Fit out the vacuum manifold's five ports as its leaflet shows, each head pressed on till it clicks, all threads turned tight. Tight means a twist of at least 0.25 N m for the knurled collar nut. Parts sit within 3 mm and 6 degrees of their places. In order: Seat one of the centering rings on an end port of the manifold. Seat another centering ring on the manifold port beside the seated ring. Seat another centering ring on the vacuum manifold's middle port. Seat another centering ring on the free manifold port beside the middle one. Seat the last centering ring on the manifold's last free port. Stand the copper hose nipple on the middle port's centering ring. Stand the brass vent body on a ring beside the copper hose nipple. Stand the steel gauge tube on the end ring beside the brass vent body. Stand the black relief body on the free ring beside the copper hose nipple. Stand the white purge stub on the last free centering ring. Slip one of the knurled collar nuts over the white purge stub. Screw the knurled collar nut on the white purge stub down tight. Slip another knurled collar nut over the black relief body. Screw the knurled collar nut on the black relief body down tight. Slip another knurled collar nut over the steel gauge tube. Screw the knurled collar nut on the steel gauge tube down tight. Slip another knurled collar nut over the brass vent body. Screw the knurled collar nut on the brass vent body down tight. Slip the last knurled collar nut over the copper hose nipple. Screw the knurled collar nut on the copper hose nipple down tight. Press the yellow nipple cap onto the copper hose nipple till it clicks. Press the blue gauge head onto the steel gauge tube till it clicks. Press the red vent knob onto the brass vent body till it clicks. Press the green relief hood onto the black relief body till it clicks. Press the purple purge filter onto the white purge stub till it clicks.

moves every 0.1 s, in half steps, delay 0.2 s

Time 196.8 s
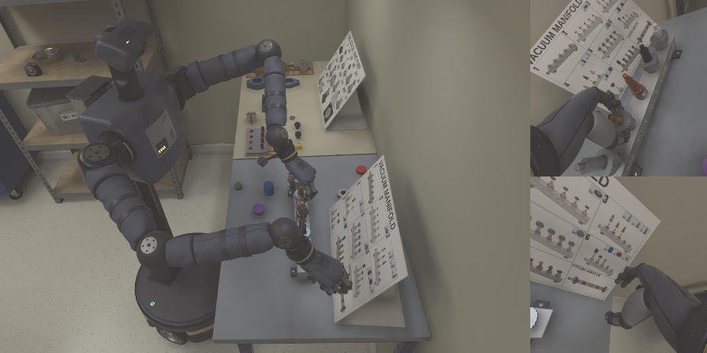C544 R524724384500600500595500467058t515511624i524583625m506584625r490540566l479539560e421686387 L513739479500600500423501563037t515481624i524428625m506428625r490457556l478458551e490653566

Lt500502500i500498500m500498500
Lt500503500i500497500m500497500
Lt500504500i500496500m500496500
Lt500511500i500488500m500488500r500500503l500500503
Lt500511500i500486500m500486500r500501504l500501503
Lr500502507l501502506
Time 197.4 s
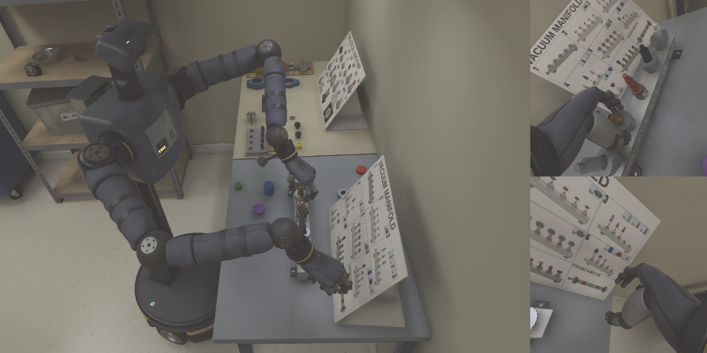C544 R524724384500600500595500467058t515511624i524583625m506584625r490540566l479539560e421686387 L513739479500600500423501563047t515486625i524423625m506423625r490458556l478459551e490653566

hold
Lr500500504l500500503
Lr500500502l500500502
L500500497500500497500r500500502
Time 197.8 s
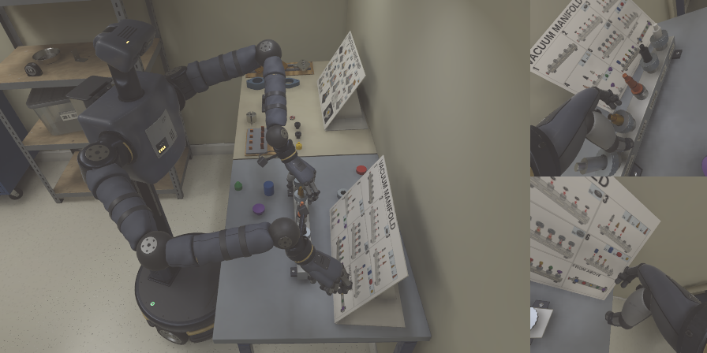C544 R524724384500600500595500467058t515511624i524583625m506584625r490540566l479539560e421686387 L513739479500600500423501563070t515496625i524411625m506411625r490460563l479461557e490653566

L506498479500500487500
L512498464496500479500r500500501l500500501
L522498487486500492500
L536500519480500510500
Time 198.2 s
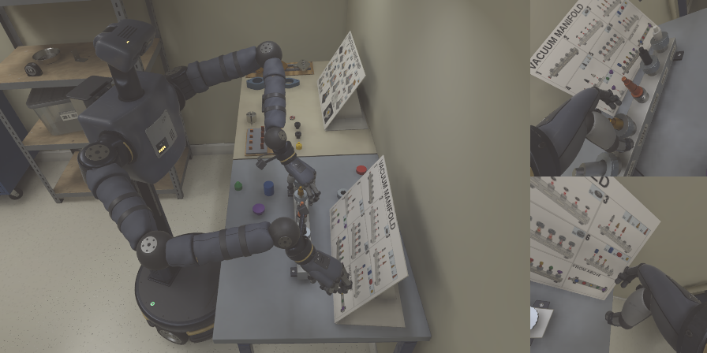C544 R524724384500600500595500467058t515511624i524583625m506584625r490540566l479539560e421686388 L514739476507600499423506563070t515496625i524411625m506411625r490460565l479461559e491653564

L549506524489500522500t498495500
L558510506500502527500t495491501e502500491
L550508473512502521500t495488501e506506452
L530508450522502514500t500487501e507512428
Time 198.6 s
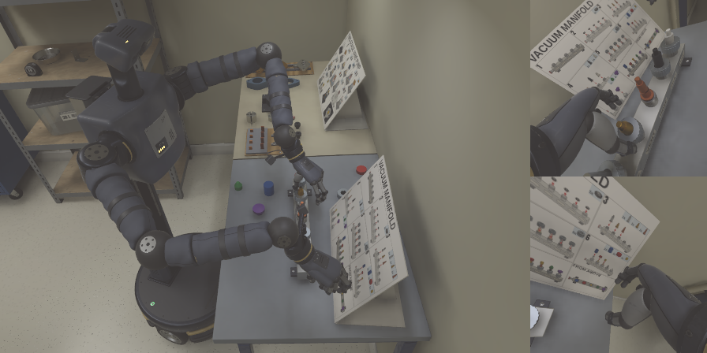C544 R523723385500600500595500467058t515511624i524583625m506584625r490540566l479539560e421686387 L521740478498600491422504563078t516504624i524411625m506411625r490460566l478461559e491656568

L498504443526502502500t504489501e501500418
L472500451524500488500t508492501e495486424
L452496474515500476500t511498501e495486454
L445494496503500472500t511505500e498492496
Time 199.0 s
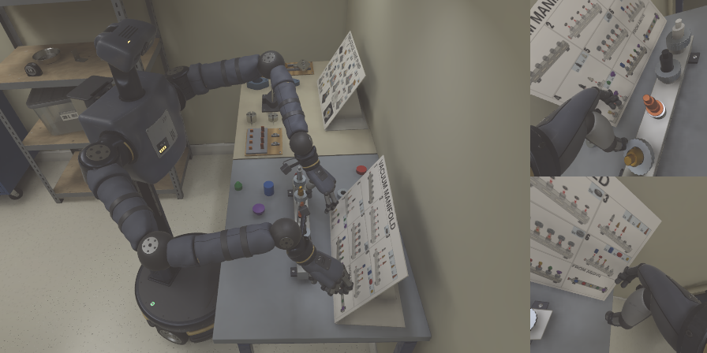C544 R524725384500600500595500467058t515511624i524583625m506584625r490540566l479539560e421686388 L526742469491599507423489563062t507488624i524411625m506411625r490460566l478461559e492657555

L453492522488500476500t507511500e503500540
L469492544476500482500t502513500e504506575
L495494554472500497500t497513500
L519500554474502511500t493511499
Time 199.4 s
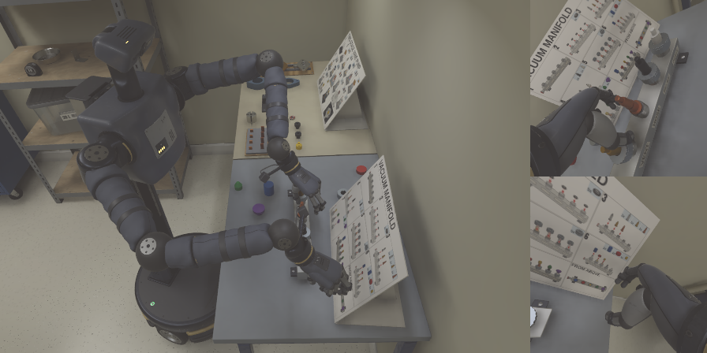C544 R523724383500600500595500467058t515511624i524583625m506584625r490540566l479539560e421686387 L517740469510599505423504563061t523486624i524411625m506411625r490460566l478461559e491655553

R503500502 L542506537484502521500t492507499
L555510514497502528500t491500500
R502504497 L553510482509500524500t489495500e504494458
L540508457520500517500t491490500
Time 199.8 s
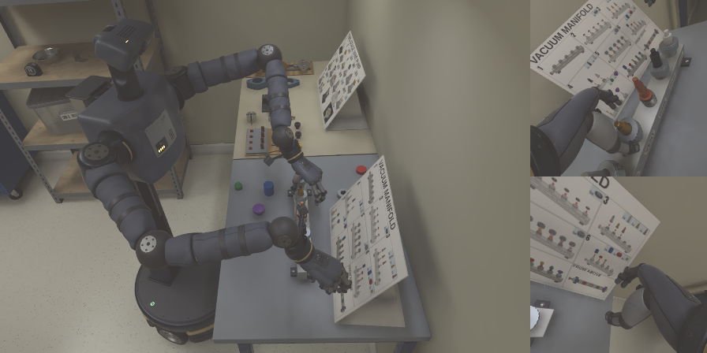C544 R524724385500600500595500468058t515511624i524583625m506584625r490540566l479539560e421686388 L520740477500600490422506563080t522506623i524411625m506411625r490460566l478461559e491658569

L508506443524502505500t498490500
L481502446525502494500t504492501
L456498465519500482500t510496502
L444494485508500473500t514501502e496486479
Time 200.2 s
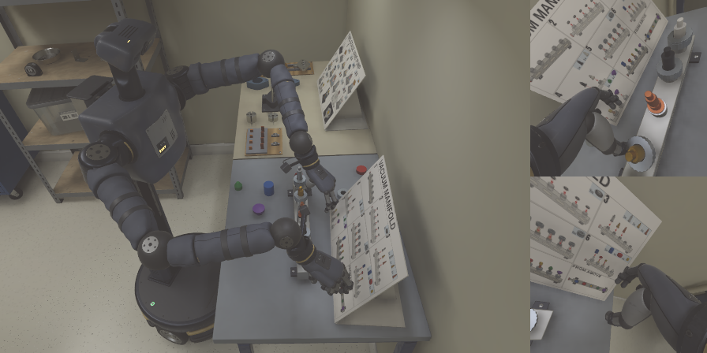C544 R524725384500600500595500468058t515511624i524583625m506584625r490540566l479539560e421686388 L526742471491599505423490563069t502495622i524411625m506411625r490460566l478461559e492657556

L445494514493500472500t514510502
L457496540480500480500t511517501
L486496555472500494500t503518500
R502496507 L511500558472500507500t497515499
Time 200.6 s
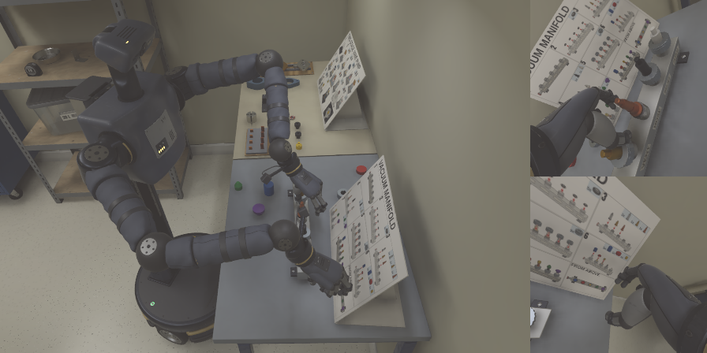C544 R523725383500600500595500467058t515511624i524583625m506584625r490540566l479539560e421686388 L517740468509599506423503564059t520484625i524411625m506411625r490460566l478461559e491654551

L535504544481500518500t494510499
L550508520492500527500t493503499
L551508488505502526500t492497500e502492471
R499504494 L543508462516502519500t491492500e507508438
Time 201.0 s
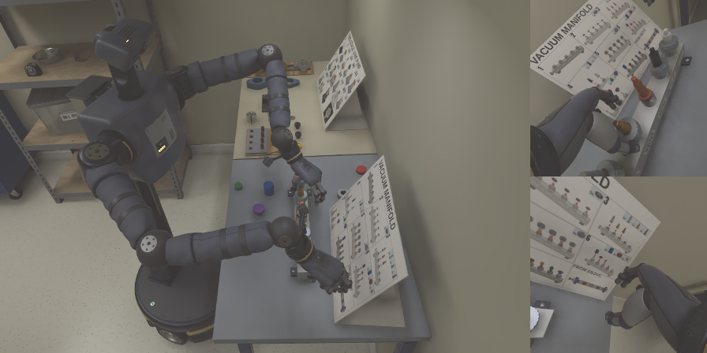C544 R524724384500600500595500467058t515511624i524583625m506584625r490540566l479539560e421686388 L520741477501600490422507563080t523506624i524411625m506411625r490460566l478461559e491658568

R501504496 L518504446523502510500t497489501e505510424
L490504443527502498500t504490501
L464498455520500483500t509493501
R494496498 L444494475512500474500t514498501
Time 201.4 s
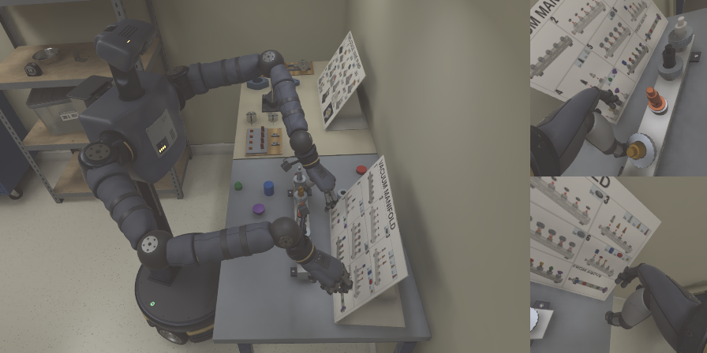C544 R524724384500600500595500468058t515511624i524583625m506584625r490540566l479539560e421686388 L527743472490599504423490563073t504498623i524411625m506411625r490460566l478461559e492658558

L439494504498498473500t515506501e498488509
L450496533482498477500t512514501e506510559
L478496553474500488500t504516500e506522592
R506498509 L504498558472500501500t499514500
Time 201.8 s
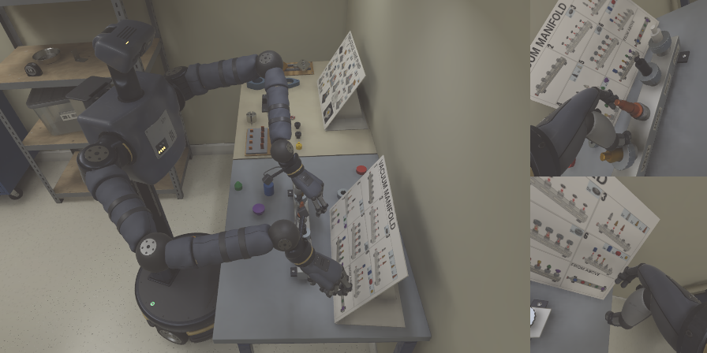C544 R523724383500600500594500467058t515511624i524583625m506584625r490540566l479539560e421686387 L518741467508599508423501564059t519485624i524411625m506411625r490460566l478461559e491655550

L531502546478500516500t495509500
L544506531488502523500
R499502494 L536504525506502515500t493498500
L515502524520500503500t491493501e498488499
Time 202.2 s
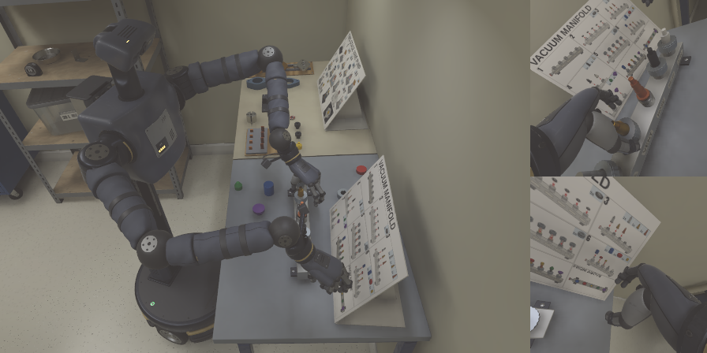C544 R524724385500600500595500467058t515511624i524583625m506584625r490540566l479539560e421686388 L519741477503599490422509563079t524505624i524411625m506411625r490460566l478461559e491659568

L468498506517500498500t493493500
L433494490t497494500
L448494489
L481498496
